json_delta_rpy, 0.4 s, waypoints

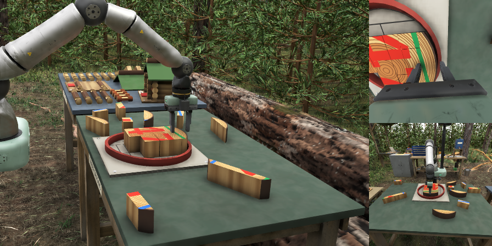R 655 -19 84, 0 0 -100, 100 0 0, 48. Base. Camera 170 -1289 497, 35 89 -28, 93 -36 4

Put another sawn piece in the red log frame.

{"arm": {"position": {"x": 3.4, "y": 10.9, "z": 20.9}, "rotation": {"roll": 1.0, "pitch": 0.1, "yaw": -4.0}}}
